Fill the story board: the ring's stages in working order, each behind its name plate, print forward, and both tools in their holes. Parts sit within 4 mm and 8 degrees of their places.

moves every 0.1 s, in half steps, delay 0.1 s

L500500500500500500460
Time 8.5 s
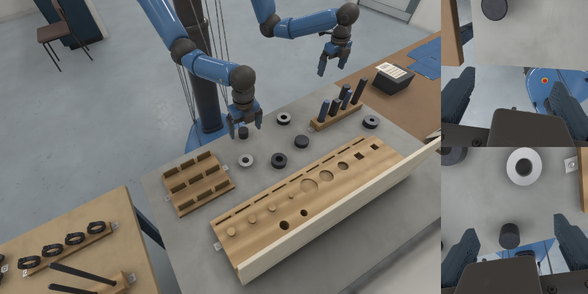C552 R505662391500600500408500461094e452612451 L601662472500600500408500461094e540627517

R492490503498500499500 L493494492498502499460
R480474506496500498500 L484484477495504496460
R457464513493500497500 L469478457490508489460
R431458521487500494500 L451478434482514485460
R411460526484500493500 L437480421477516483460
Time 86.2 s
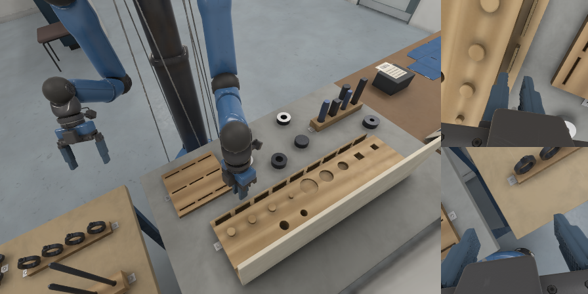C552 R383641347508587451401500483094e380634443 L501661331500599483435513575025e490626414

L578470564483474499500
L580472565484474497500
L581476568486476498500
L581478568486476498500
L581478568488474497500
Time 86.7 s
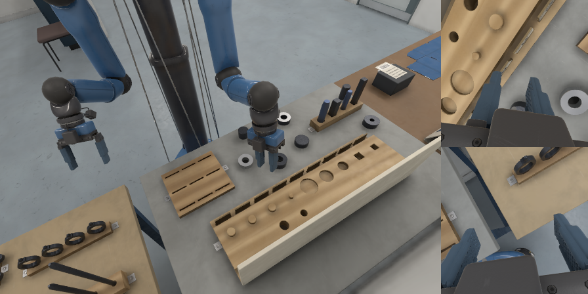C552 R382641347509587451401500483094e380634443 L525653351508594467418525552033e492633436

L581478568491474496500
L581480568494474495500
L581482568495476496500
L583484569495476496500
L584486571497474497500
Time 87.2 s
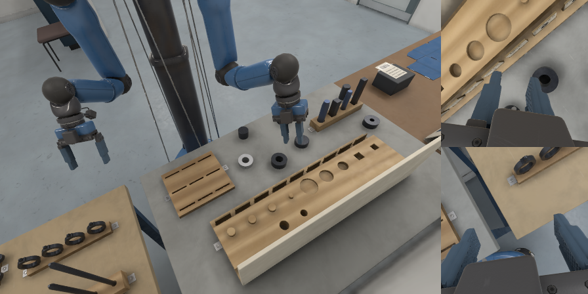C552 R382641347509587451401500483094e380634443 L547648370519591464409531529033e491634444

L583486573498474499500
L581486572500474500500
L581488572502474501500
L581488572504474502500
L583488573503474503500
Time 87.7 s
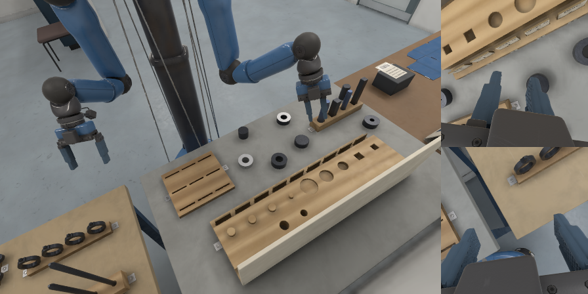C552 R382641347509587451401500483094e380634443 L570644390527591469405530506033e497633444

L581492572504474506500
L580494571503474508500
L579492573503474508500
L581494574504474511500
L579496573503476512500
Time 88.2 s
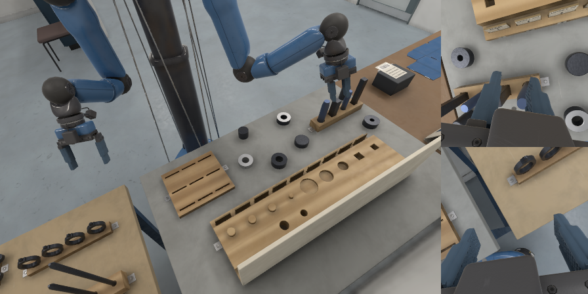C552 R382641347509587451401500483094e380634443 L590642409527594477404524485033e508631443

L577496572502476514500
L577500572501474516500
L577502572502474519500
L573506571502474519500
L570514567501476516500
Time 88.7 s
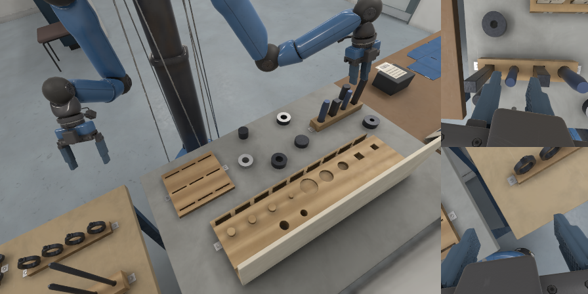C552 R383641347509587451401500483094e380634443 L613643431514598484409507460033e534620447

L557520554500480513500
L536522536500486509500
L517518516
L505508504500498500500
hold
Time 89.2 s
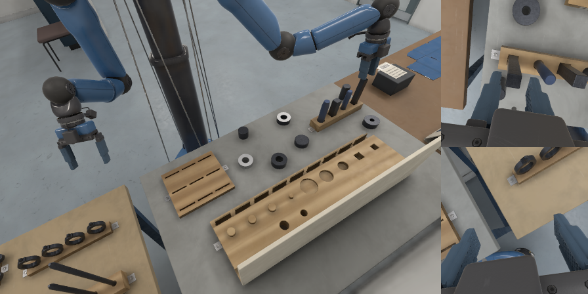C552 R383641347508587451401500483094e380634443 L622647440508599485413500450033e542615450

hold
hold
L500510500
L500518500
L500528500
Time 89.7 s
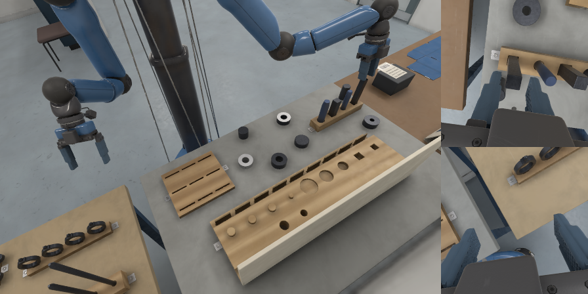C552 R383641347508587451401500483094e380634443 L622649440508599485413500450033e541615450

L500534500501500498491
L500528500
L498520499
hold
hold
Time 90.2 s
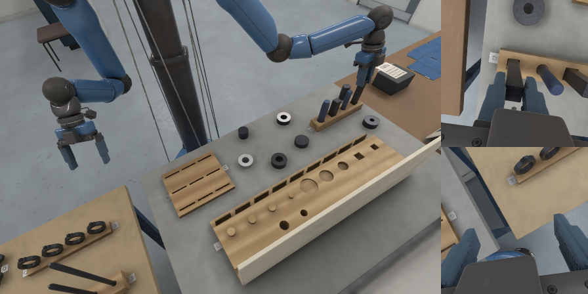C552 R382641347508587451401500483094e380634443 L622656439509599485413501450024e539617450

L502498501500500500476
hold
hold
hold
L500496500
L500480500
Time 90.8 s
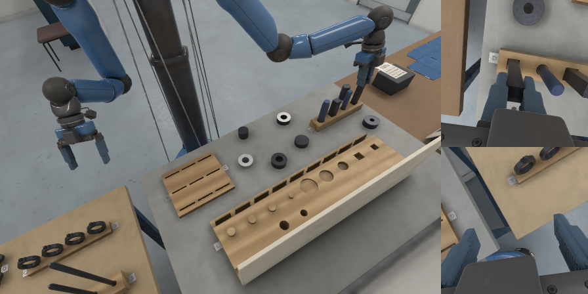C552 R383641347508587451401500483094e380634443 L622656440509599485413500450020e539616450

L500460500
L500440500
L498430499
L498438486498500495500
L498456466498500490500
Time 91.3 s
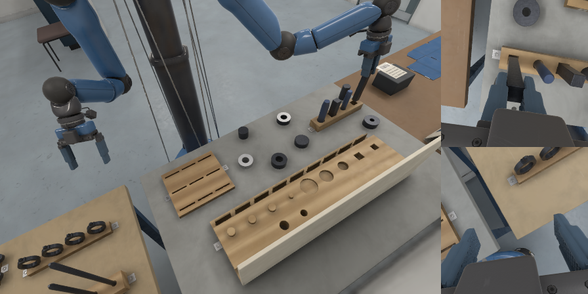C552 R383640347508587451401500483094e380634443 L623642438510598485413502450020e542614449

L499472436498500486500
L499478410495502482500
L498484398495500482500
L496486397495500487500
L494490396495500496500
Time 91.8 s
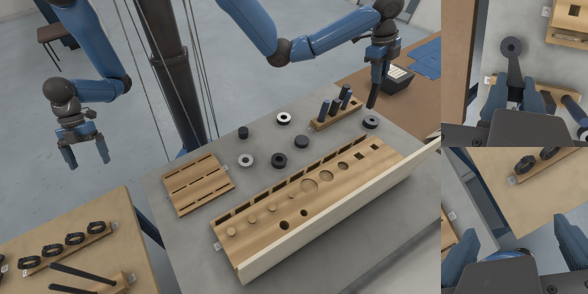C552 R383641347508587451401500483094e380634443 L622637414524595482414512450020e538617440

L494492398
L492498397499500506500
L491502399501500512500
L490508405504500515500
L489516414505500518500
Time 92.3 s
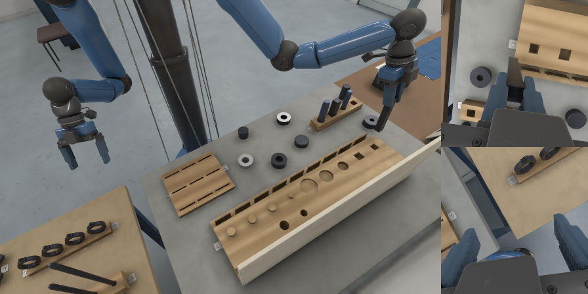C552 R383641347508587451401500483094e380634443 L621639386516597483414505450020e542610426

L490520440505500513500
L494518469503500508500
L498510490
hold
hold
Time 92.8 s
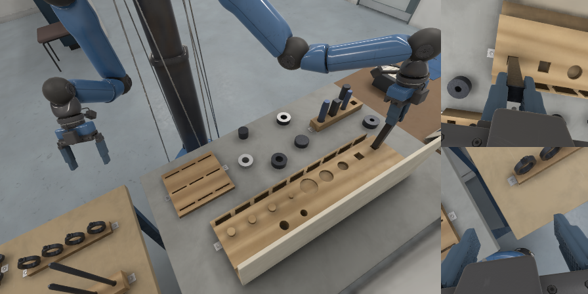C552 R383641347508587451401500483094e380634443 L619643377509599485413500450020e545605421

hold
L497496501
hold
L497498501
L499502502500502500500
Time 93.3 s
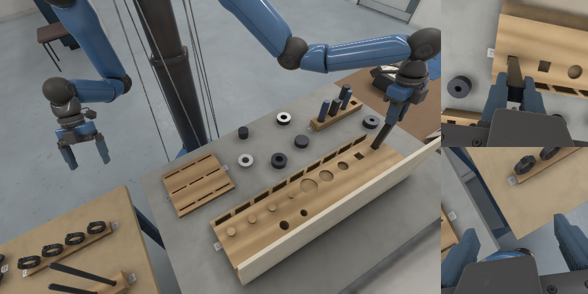C552 R383641347508587451401500483094e380634443 L619643377509599485413500450020e545605421

L499506502
L499510502
L497516501
L497524501
L497524501
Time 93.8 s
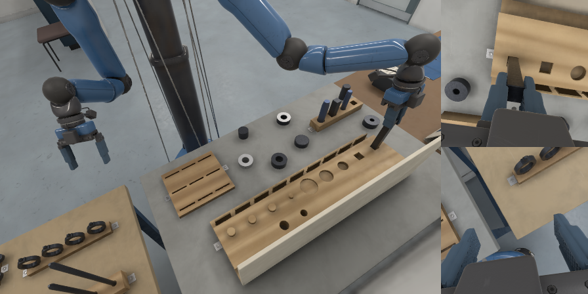C552 R383641347508587451401500483094e380634443 L619649377509599485413500451020e544606422

L499516502
L499506502
hold
hold
hold
hold
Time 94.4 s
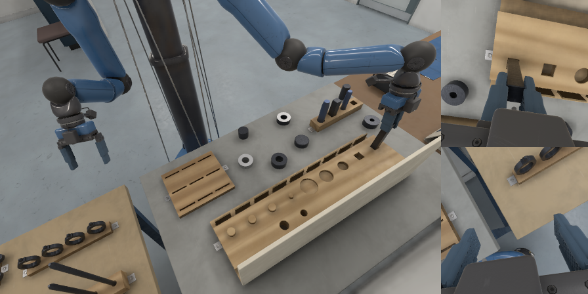C552 R383641347508587451401500483094e380634443 L619651377509598485413500451020e544607422

L497496501
hold
hold
L497498501502500501510
L497498501502500501505
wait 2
L500490500
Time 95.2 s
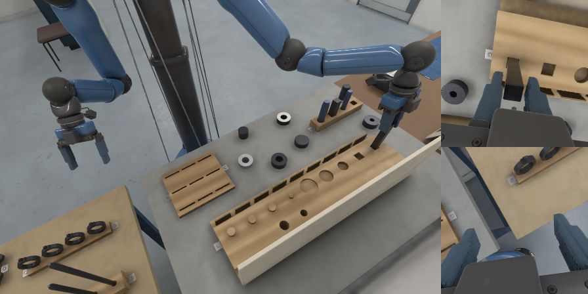C552 R382641347508587451401500483094e380634443 L619651378509599486413501451030e544607422

L500472500
L496462509
L489468524
L477486546
L464502574
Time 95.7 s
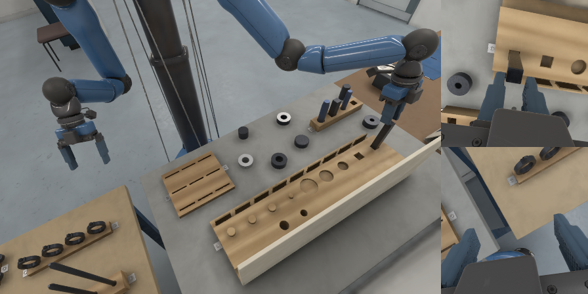C552 R383641347508587451401500483094e380634443 L617644381509599486413501451025e543607423

L457514590499500502512
L455520594
L455526594500500500500
L456530592
L457532590
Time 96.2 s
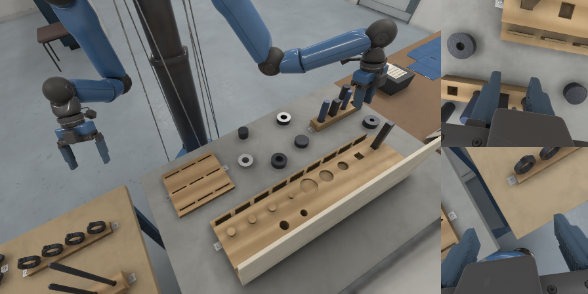C552 R383641347508587451401500483094e380634443 L604650408509599485413500451037e528622438

L458534587
L465532572
L478528549
L489520524
L497510507
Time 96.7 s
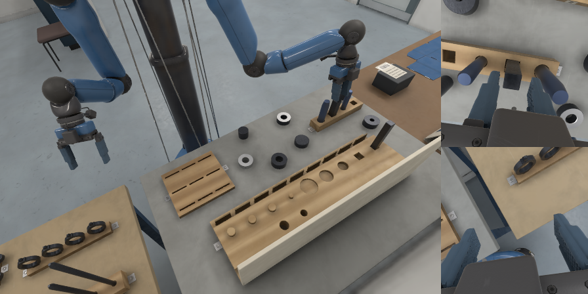C552 R382641347508587451401500483094e380634443 L596658425508599485413500451037e517628446

hold
L500500500
hold
L500504500
L500512500
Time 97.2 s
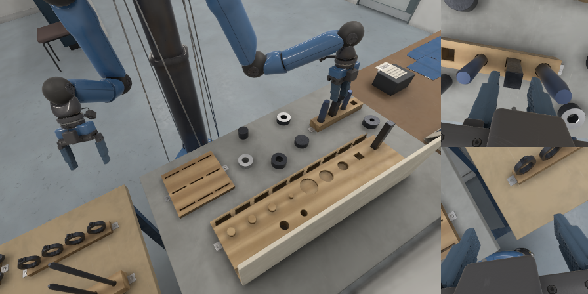C552 R382641347508587451401500483094e380634443 L596659425508599485413500451037e517628446

L500524500498498499500
L501534498
L500534500500500500491
L500526500
L500514500
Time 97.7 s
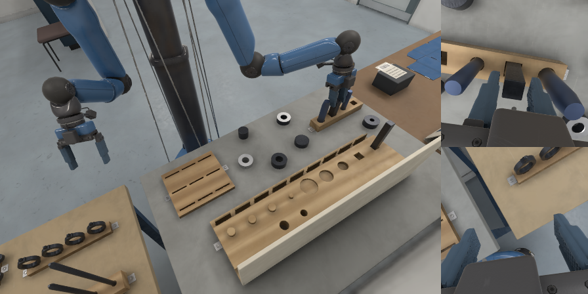C552 R382641347508587451401500483094e380634443 L596666425508598485413500450036e515629446

hold
hold
L500500500500500500472
hold
L500500500
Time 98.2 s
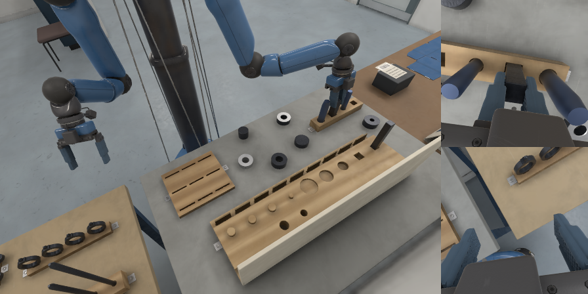C552 R382641347508587451401500483094e380634443 L596667425509599485413500450024e515629446

hold
L500496500
L500478500
L500456500
L500436500
L498428499499500497500
L499444488495496491500
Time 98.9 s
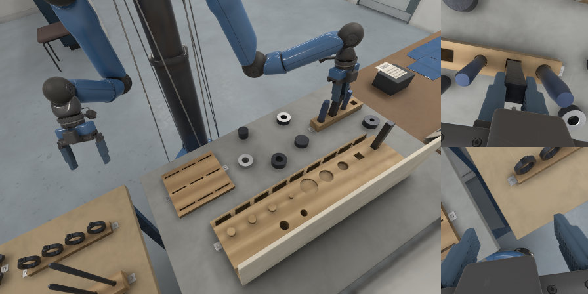C552 R383641347508587451401500483094e380634443 L596657425509598485413500450024e517628446

L503466473491492487500
L502480457487488481500
L502484444481488474500
L501484435478490470500
L500482428476494471500
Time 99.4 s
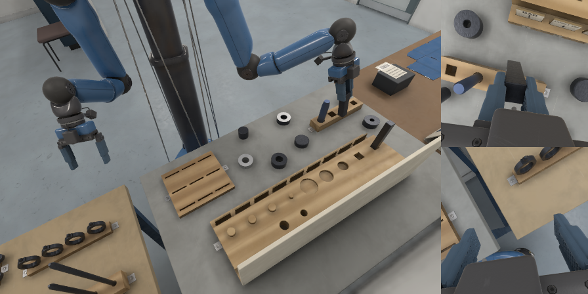C552 R383641347508587451401500483094e380634443 L597650412531591473420510441024e509631445

L498482413473506477500
L497484404474516484500
L497490404485524495500
L499496411497530507500
L504500423510526518500
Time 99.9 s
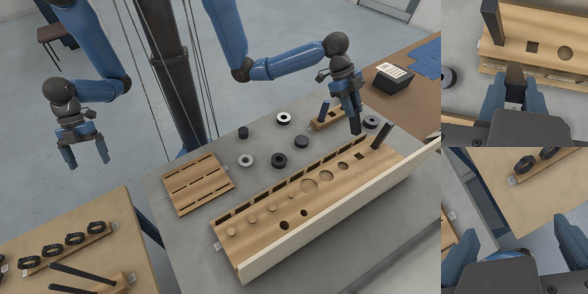C552 R382641347508587451401500483094e380634443 L597648387532583454412508453024e510630442

L510502434519518522500
L514504445523506522500
L516508455526496521500
L518510460527490517500
L518512466526486514500
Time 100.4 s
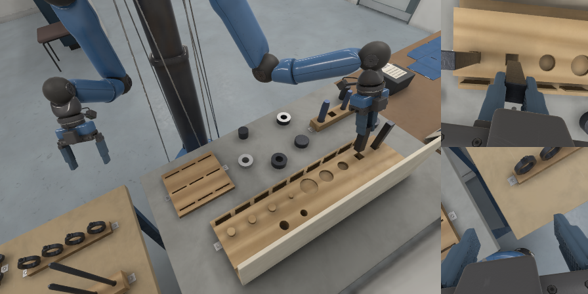C552 R383641347508587451401500483094e380634443 L601651372512596474410499457024e529619426

L513514477520486509500
L508514488512490503500
L503508497
L500498500500498500500
hold
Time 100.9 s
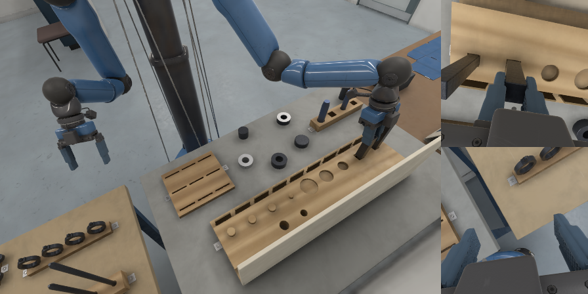C552 R383641347508587451401500483094e380634443 L603655368509598485413500450024e533614420

hold
L497500501500502500500
L499506502
L499508502
L499510502
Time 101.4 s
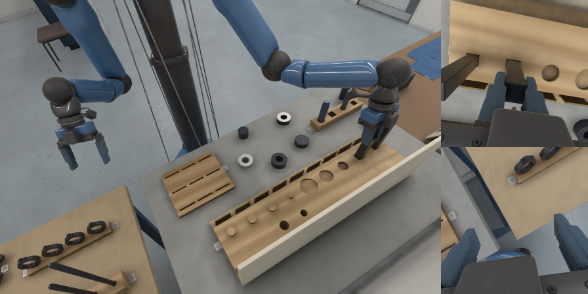C552 R383641347508587451401500483094e380634443 L603656368508598485413500450024e533614420

L497516501
L497518501
L497514501
L500508500
hold
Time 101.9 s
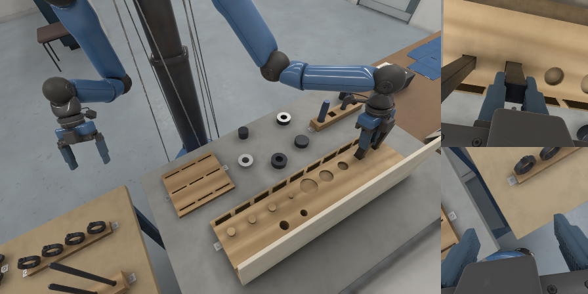C552 R383641347508587451401500483094e380634443 L603661368509598485413500450024e532615421

hold
L499500502500502500510
L499500502500502500505
hold
hold
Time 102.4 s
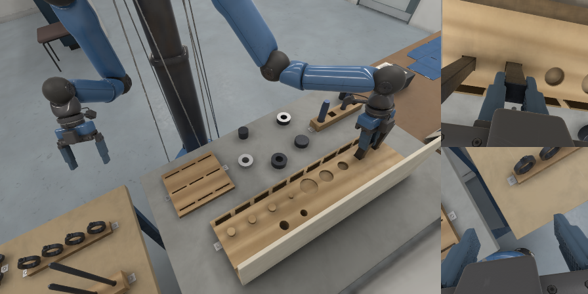C552 R382641347508587451401500483094e380634443 L603661368508598485413500451024e532615421

hold
hold
L500496500
L498478499
L499456502
L503438517499500497500
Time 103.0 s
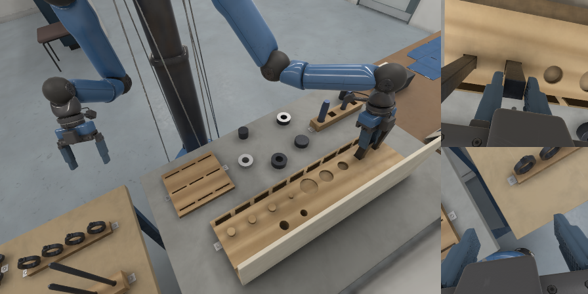C552 R383641347508587451401500483094e380634443 L603656369508598485413500451029e532615420

L508428536500500496500
L513438563499500493500
L519452588498498490522
L521468599499498488500
L521482604501500489500
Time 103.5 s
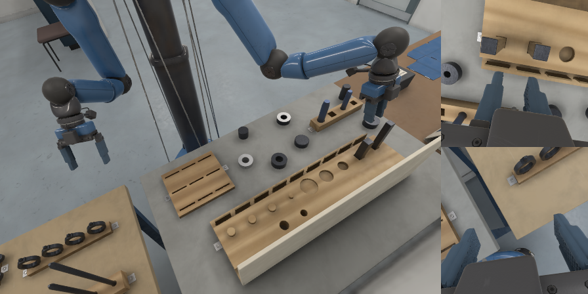C552 R382641347508587451401500483094e380634443 L607641387517597483413506450029e532618429

L520492606503500493500
L520498606506500496500
L520504606510498498500
L518510605511498501500
L516518604511500505500
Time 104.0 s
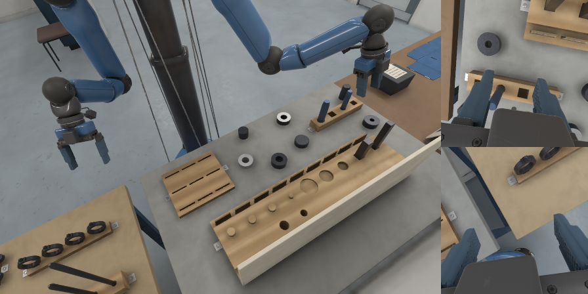C552 R382641347508587451401500483094e380634443 L612641417520597489414512451051e531621440

L516524604509500509500
L516528604510498511500
L514536601509498513500
L512546594509500515500
L511556586509500515500
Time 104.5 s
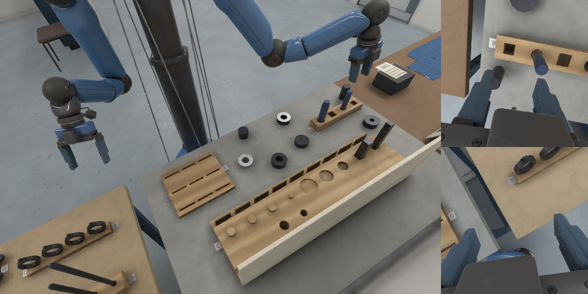C552 R382641347509587451401500483094e380634443 L616651445509600497413506451051e536619449

L509568572505498513500
L506574555504498511500
L503564532
L501544512501500503500
L499522502
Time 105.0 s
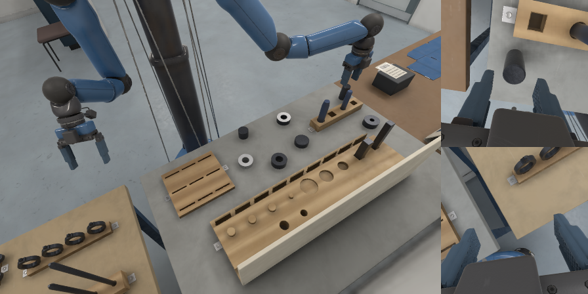C552 R383641347508587451401500483094e380634443 L618667458500600500413500451051e538617454

hold
hold
hold
L500508500
L501518498
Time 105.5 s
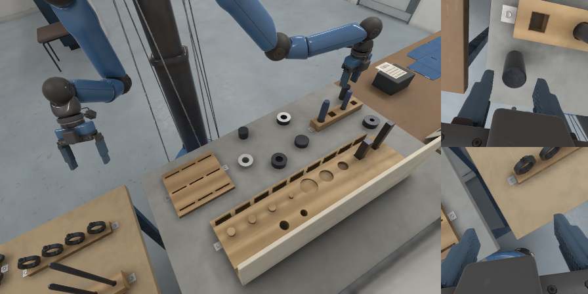C552 R382641347508587451401500483094e380634443 L618670458500600500413500451051e538617454

L501530498
L500534500499500497487
L500530500
L500520500500500500500
hold
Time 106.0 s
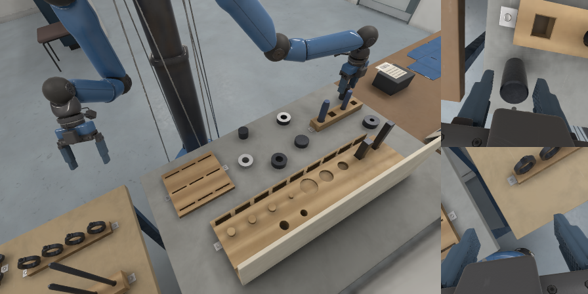C552 R382641347508587451401500483094e380634443 L618678457500600500413500451049e538617454

L500502500
L500500500500500500462
hold
hold
hold
L498496499
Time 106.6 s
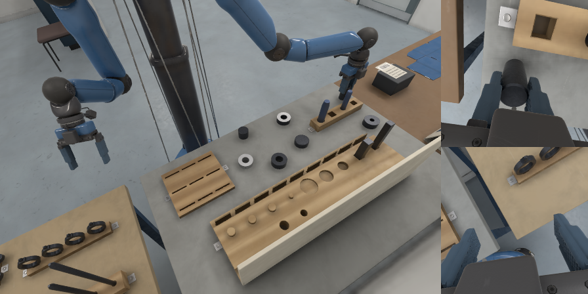C552 R382641347508587451401500483094e380634443 L618678457500600500413500451032e538617454

L490486498
L477472492501500498500
L451464482501500494500
L424464474500500491500
L408464465500500491500
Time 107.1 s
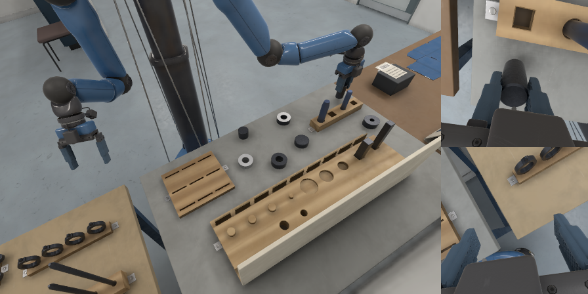C552 R383640347508587451401500483094e380634443 L610673455503600500413503451032e531622453

L406468460500500491500
L409474454498500490500
L412476447497500492500
L417476440497500492500
L421478433494500493500
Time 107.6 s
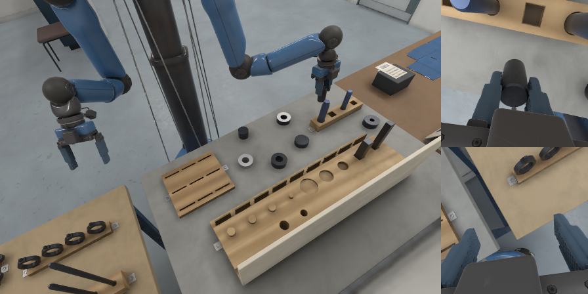C552 R383641347508587451401500483094e379634443 L583665440513599499414511450032e500633449

L429478424494500495500
L437478416495502498500
L449480409494502499500
L461482401493500501500
L480484394494500504500
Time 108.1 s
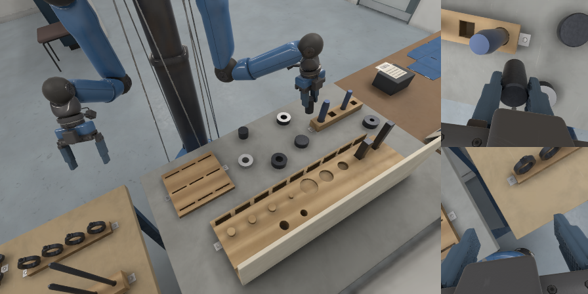C552 R382641347508587451401500483094e380634443 L568660419516599494414511450032e490634450

L497484391498500505500
L509488392499500506500
L519490395499500508500
L531492398500500509500
L541494400503500508500
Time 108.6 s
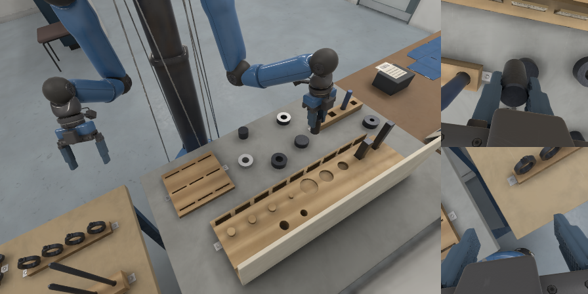C552 R383641347508587451401500483094e380634443 L569658391510599493413505450032e502632440

L547498403506500507500
L551500407506500507500
L555506413506500507500
L554514421504500506500
L538518445503500503500
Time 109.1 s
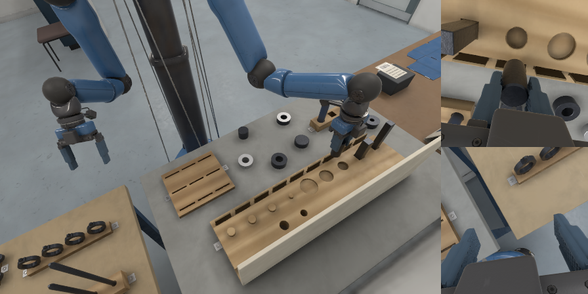C552 R383641347508587451401500483094e380634443 L582660366502600499413501450032e521621420

L523518469501500503500
L510510487
hold
hold
hold
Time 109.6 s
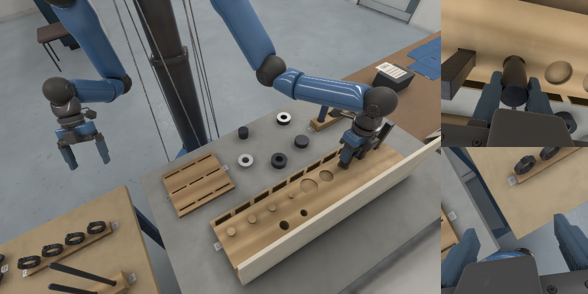C552 R383641347508587451401500483094e380634443 L587664360500600500413500450032e528614413

L500500500
L501506498
L501508498
L500506500
L499508502
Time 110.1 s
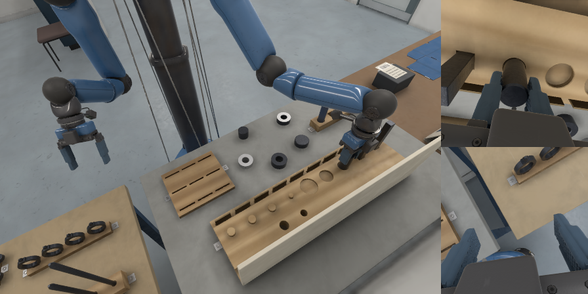C552 R383641347508587451401500483094e380634443 L587666359500600500413500450032e528614413

L499512502
L499512502
L499506502
hold
hold
